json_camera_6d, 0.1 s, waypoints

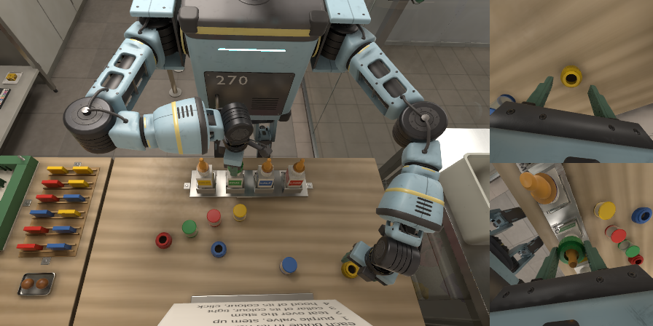R -29 6 798, -4 49 87, -16 86 -49, 47. L 328 307 761, -4 48 87, 78 56 -28, 68. Base. Camera 863, 4 -48 -88
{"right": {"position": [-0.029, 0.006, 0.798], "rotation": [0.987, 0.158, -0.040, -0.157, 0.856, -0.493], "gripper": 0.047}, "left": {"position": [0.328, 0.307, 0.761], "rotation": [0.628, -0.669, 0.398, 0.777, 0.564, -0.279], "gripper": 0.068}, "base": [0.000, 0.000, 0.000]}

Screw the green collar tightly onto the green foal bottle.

{"right": {"position": [-0.029, 0.009, 0.804], "rotation": [0.987, 0.158, -0.038, -0.156, 0.858, -0.489], "gripper": 0.039}, "left": {"position": [0.329, 0.307, 0.761], "rotation": [0.628, -0.668, 0.399, 0.777, 0.563, -0.282], "gripper": 0.068}, "base": [0.000, 0.000, 0.000]}
